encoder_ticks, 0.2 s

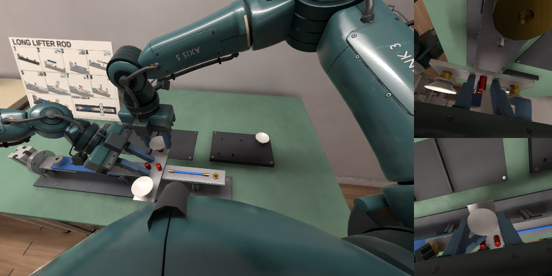R joints 109 0 -109 90 -70 72 100, 396 72 141, 1 0 -100, -28 -96 -1, 47. L joints 108 56 -126 119 -42 42 104, 344 105 119, -19 -69 -70, 96 -27 0, 28. Torso joints 422. Base. Head -10 50. Camera 103 -14 486, 63 -11 -77, -17 -98 0
3293,2051,805,3075,1252,2863,3184,47,3275,2687,610,3403,1568,2531,3227,28,422,0,0,2048,1935,2617

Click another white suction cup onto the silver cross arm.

3283,2048,798,3071,1248,2858,3182,37,3269,2680,602,3400,1557,2524,3229,28,421,0,0,2048,1935,2617
